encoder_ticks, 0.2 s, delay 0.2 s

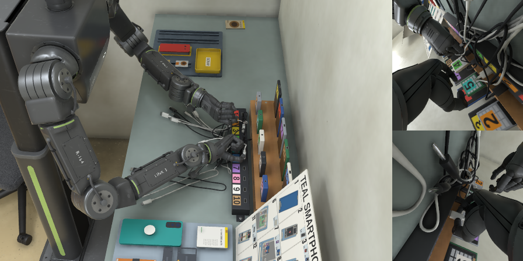R joints 16 24 -50 93 -24 -15 -21, 547 -27 47, 94 -6 -34, 9 99 7, 1, tips 11 30 90, 15 51 92, 5 38 53, -8 36 47, -18 35 43. L joints 7 34 -46 110 -49 -26 -7, 512 95 105, 96 22 -14, -23 97 0, 12, tips 14 -22 91, 14 -57 91, 6 -36 62, -8 -34 56, -18 -33 50. Torso joints 795. Base. Camera 492 -991 1109, -7 70 -71, 99 11 0
2229,2318,1479,3106,1772,1877,1808,1,11,30,90,15,51,92,5,38,53,-8,36,47,-18,35,43,2125,2430,1521,3304,1494,1755,1965,12,14,-22,91,14,-57,91,6,-36,62,-8,-34,56,-18,-33,50,795,0,0,2048

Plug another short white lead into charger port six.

2203,2289,1508,3107,1741,1854,1806,0,19,56,69,22,22,68,5,38,52,-8,35,47,-18,35,43,2125,2430,1521,3304,1494,1755,1965,13,14,-22,91,14,-57,91,6,-36,62,-8,-34,56,-18,-33,50,795,0,0,2048
